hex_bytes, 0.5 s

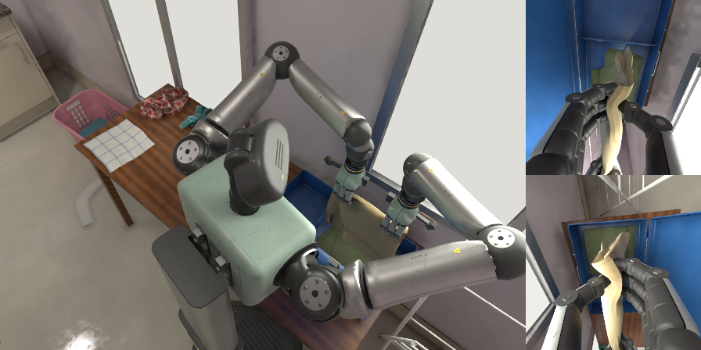R 401 1058 589, 0 100 -1, -67 -1 -75, 6, tips 0 -11 142, 23 8 145, 0 13 147, -23 9 147. L 270 1058 709, 1 100 0, 66 -1 75, 6, tips 0 13 142, 23 -3 146, 0 -11 147, -23 -7 145. Base. Camera 1452, 0 80 60, 100 0 0

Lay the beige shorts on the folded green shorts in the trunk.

8B29D095A800800800FFF80080080080080080080080080080080080073963696880280481DFFF800800800800800800800800800800800800800800800
